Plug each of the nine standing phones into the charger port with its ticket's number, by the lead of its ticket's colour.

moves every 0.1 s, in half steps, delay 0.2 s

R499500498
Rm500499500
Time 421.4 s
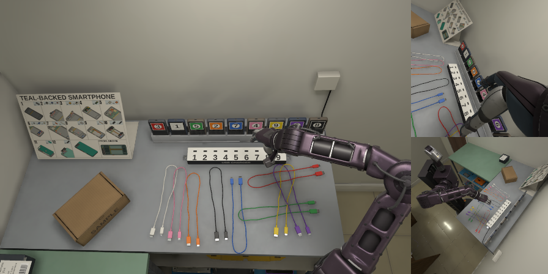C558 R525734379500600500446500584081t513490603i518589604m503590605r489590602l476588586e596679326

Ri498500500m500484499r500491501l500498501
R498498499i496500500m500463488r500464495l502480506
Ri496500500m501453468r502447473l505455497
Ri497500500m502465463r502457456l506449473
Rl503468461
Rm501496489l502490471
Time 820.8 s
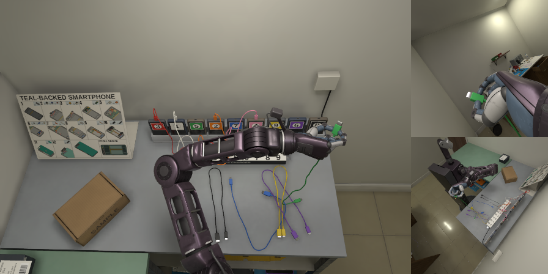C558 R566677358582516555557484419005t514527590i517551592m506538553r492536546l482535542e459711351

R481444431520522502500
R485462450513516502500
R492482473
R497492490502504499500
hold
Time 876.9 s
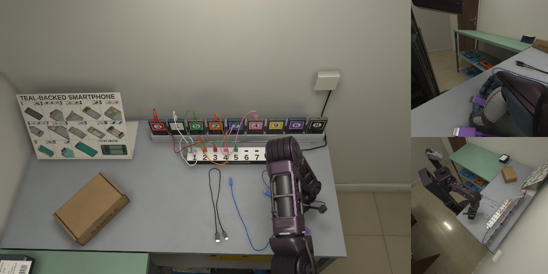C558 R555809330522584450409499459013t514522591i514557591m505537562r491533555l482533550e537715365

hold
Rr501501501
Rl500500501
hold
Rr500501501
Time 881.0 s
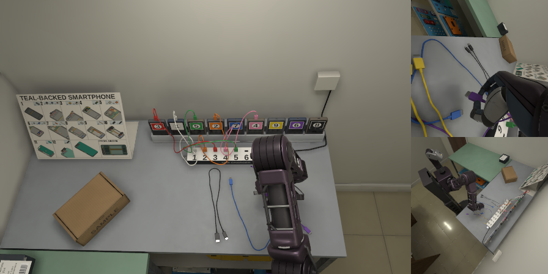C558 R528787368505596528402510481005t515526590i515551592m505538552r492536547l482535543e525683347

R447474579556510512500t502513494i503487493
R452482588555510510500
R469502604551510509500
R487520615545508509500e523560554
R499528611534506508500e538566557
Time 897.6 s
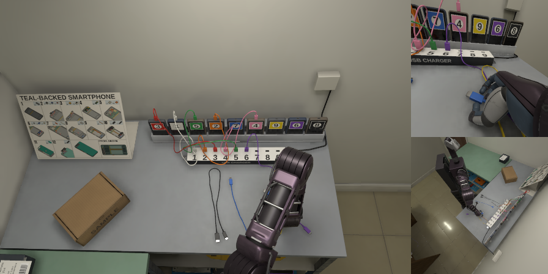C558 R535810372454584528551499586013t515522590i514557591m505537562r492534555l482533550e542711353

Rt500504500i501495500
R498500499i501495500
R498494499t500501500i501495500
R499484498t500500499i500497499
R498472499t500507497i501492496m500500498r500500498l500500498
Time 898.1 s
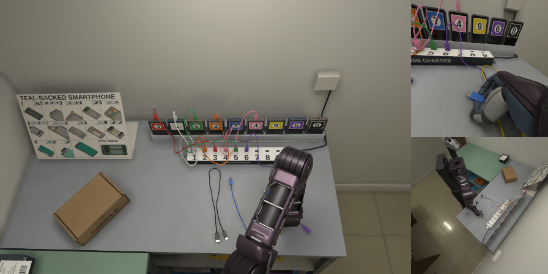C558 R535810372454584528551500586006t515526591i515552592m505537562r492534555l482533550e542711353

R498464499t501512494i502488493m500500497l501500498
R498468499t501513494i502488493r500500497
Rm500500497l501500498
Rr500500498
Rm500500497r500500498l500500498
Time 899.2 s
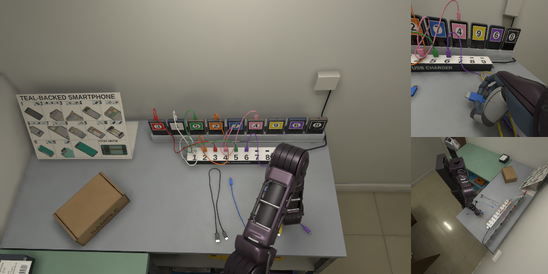C558 R535803372453584528551500586005t515526590i518550592m506537555r492534550l482533545e538705353

R501498498 B473492537
Rt506513493l500501499 B467490546
B460488556
Ri494488492r499501499l500501499 B455486564
B451484571
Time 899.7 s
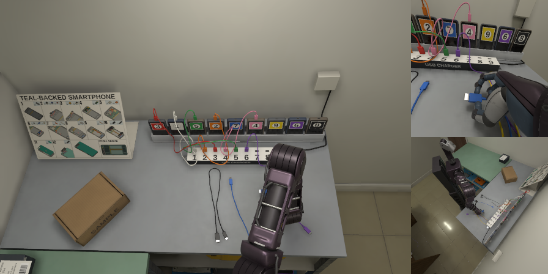C558 R531803371450584522540500592004t512527591i524548592m506538553r492534548l482534543e537705352

Rt506513493i496487491 B447482576
Ri500488492r500501500 B445480580
B443480582
B443480583
B444481581
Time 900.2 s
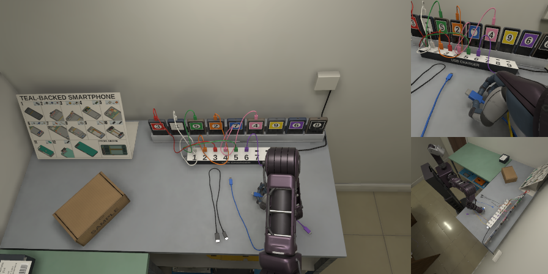C558 R523803367446584508514500599005t517526591i518550592m506538553r491536547l482535543e534705351

B445481580
B448482575
B451484570
Ri498487492 B456486563
B462488555
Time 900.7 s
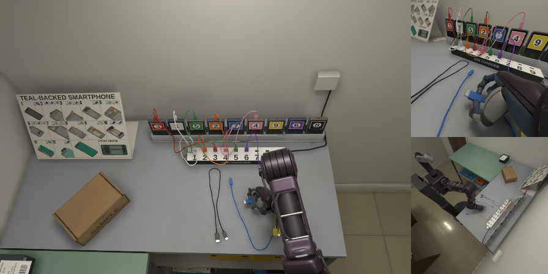C558 R516803362446584492485500599005t517526590i520550592m506538553r491536547l482535543e531705349

B468490546
Ri501488493 B474492537
B481494527
B489497516
hold
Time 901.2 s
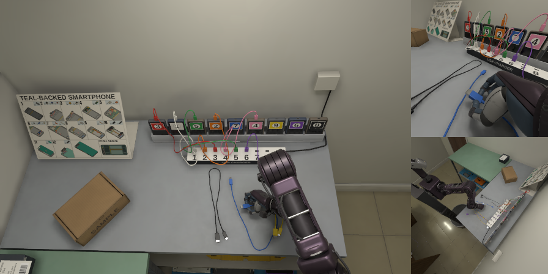C558 R513803357448584483468500595005t517526591i516550592m506538553r491536547l482535543e529705347

hold
hold
hold
hold
R503490503505496496500
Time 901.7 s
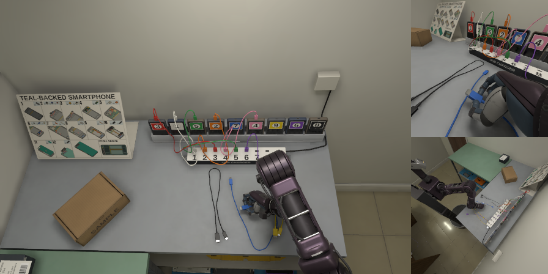C558 R512803356449584482466500594005t517526591i516550592m506538553r491536547l482535543e529705347

R504480507512494492500
R509472514521488485500
R512470519528482481500
R517470528536476474500
R518470532541474471500
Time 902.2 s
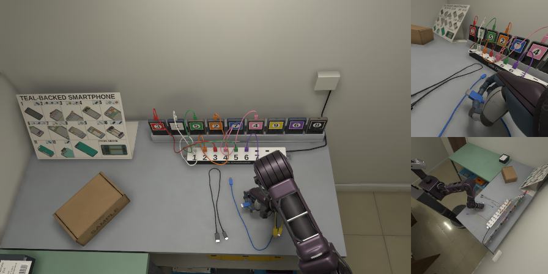C558 R514800359455588487461494592005t517526591i516550592m506538553r491536547l482535543e527702344

R519472534545472469500
R521472533545472469500
R521474533543472470500e487492485
R521474533545472469500e505486494
R521474535545474469500e510486499
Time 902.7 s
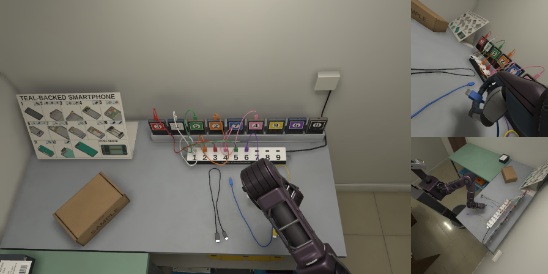C558 R519794367476597510440478577005t517526591i516550592m506538553r491536547l482535543e519698337

R521474533545474469500e506492500
R519474534545472469500e511492503
R519474534545472469500e519492507
R521474533543472470500e524492509
R521474535545472469500e527494513
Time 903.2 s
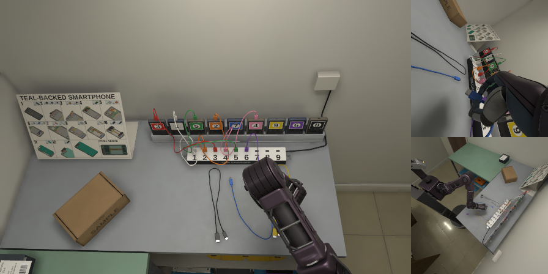C558 R525787378497589545416473548005t517526591i516550592m506538553r491536547l482535543e520695336

R521476540545472469500e531498518
R519484549543474470500e530508522
R513502578541474471500e521532533
R509518604540476473500t500513494e515558541
R504528614535480477500
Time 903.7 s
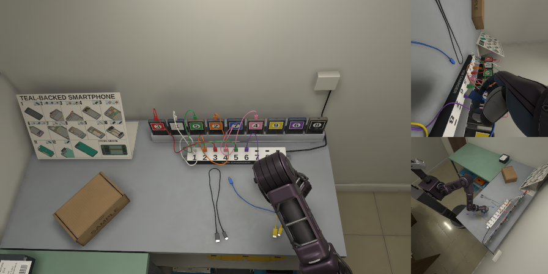C558 R530781389503567574403484518005t517526591i516550592m506538553r491536547l482535543e526694339

R503528604526486482500
R501520577515492489500
R503512549
R501506523
R500502508500500500500
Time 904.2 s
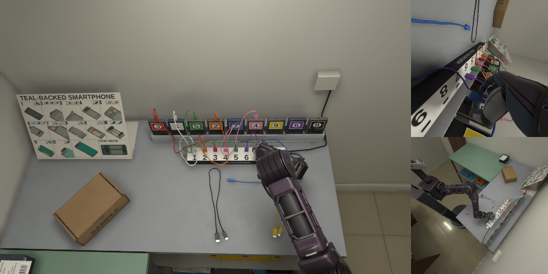C558 R531786413501549587400497503005t517526591i516550592m506538553r491536547l482535543e530707348

hold
hold
hold
R494510502501496498500
R491524505505494494500
R491532505505494494500
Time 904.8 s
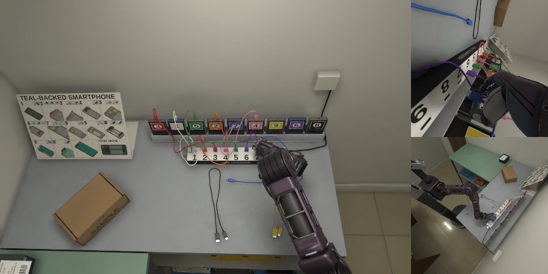C558 R531787416501549587400497503005t517526591i516550592m506538553r491536547l482535543e531709349

R492532502503496495500
R489522499t499514493i501487492
R485510498
R480500498
R480498498
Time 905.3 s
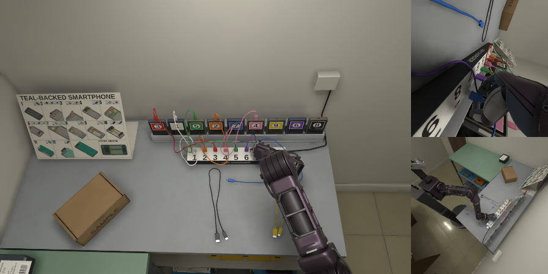C558 R529793418500547588400501499005t515526591i519550592m506538553r491536547l482535543e532714351

R487498498
hold
hold
hold
hold
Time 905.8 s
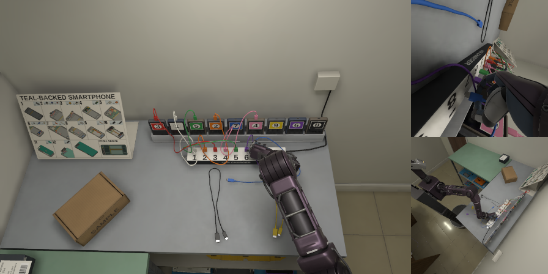C558 R526793418500547588400501499005t513527590i520550592m506538553r491536547l482535543e532714351

R499498498499502502500
R499498498499504502500
R498498499497506505500
R498498499497506505500
R498498499497508505500
R499498498497508505500
R498498499497508505500
